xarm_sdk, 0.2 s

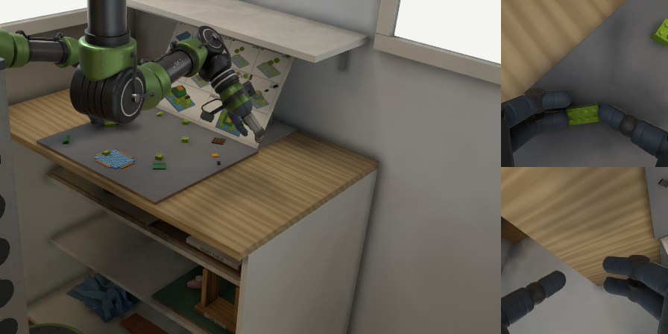R 472 -248 140, 45 -21 -87, 42 91 0, 35, tips 0 -27 129, 12 26 130, -12 26 130. L 460 235 12, 14 27 -95, 70 -70 -10, 26, tips 0 22 128, 12 -21 129, -12 -22 130. Base. Camera -642 -1063 779, 71 53 -46, 62 -78 8
right.set_servo_cartesian([471.9, -248.4, 140.1, 179.7, 29.8, 154.8])
right.set_gripper_position(238)
right.move_thumb(0.0, -26.7, 129.2)
right.move_index(11.5, 25.6, 130.3)
right.move_middle(-11.5, 25.7, 130.5)
left.set_servo_cartesian([460.2, 235.1, 12.4, -174.1, -17.0, 43.3])
left.set_gripper_position(176)
left.move_thumb(0.0, 21.6, 128.2)
left.move_index(11.5, -20.8, 129.4)
left.move_middle(-11.5, -22.5, 130.1)
base.move(0.0, 0.0, 0.0)

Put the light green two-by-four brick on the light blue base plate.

right.set_servo_cartesian([471.7, -248.4, 140.3, 179.7, 29.8, 154.8])
right.set_gripper_position(241)
right.move_thumb(0.0, -26.9, 129.3)
right.move_index(11.5, 25.9, 130.4)
right.move_middle(-11.5, 26.0, 130.6)
left.set_servo_cartesian([459.8, 235.0, 25.6, -174.0, -17.1, 43.3])
left.set_gripper_position(155)
left.move_thumb(0.0, 20.7, 128.7)
left.move_index(11.5, -20.0, 129.6)
left.move_middle(-11.5, -20.4, 129.4)
